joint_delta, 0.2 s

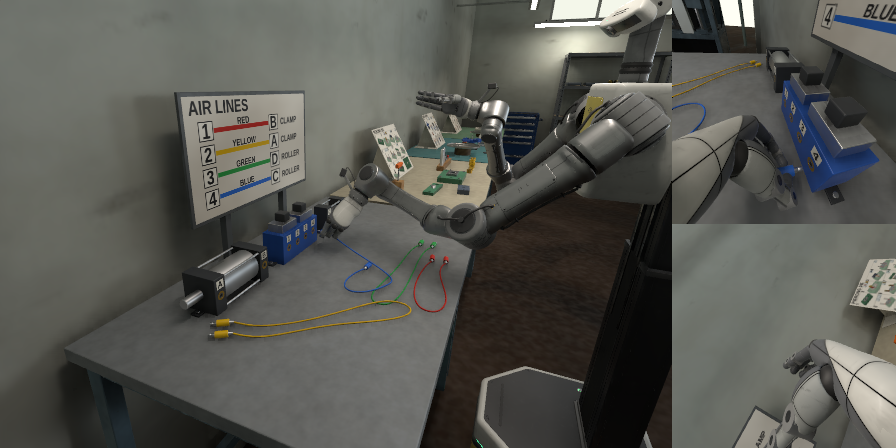R joints 29 31 -28 141 -22 -72 141, 590 -163 456, 74 65 17, 66 -75 3, 104, tips 9 -10 133, 25 112 135, 7 113 135, -11 113 131. L joints 43 12 -28 68 -7 -89 137, 806 220 42, 58 -18 -79, 2 -97 24, 2, tips 17 -36 122, 19 -61 123, 7 -49 67, -11 -47 60. Torso joints 776. Base. Camera 308 1232 490, 39 -86 -35, -91 -42 1

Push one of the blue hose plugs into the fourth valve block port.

Ri500500500r500500500 L518496504466506509505498t501486495i502513494m500500500r500500500 B500500500
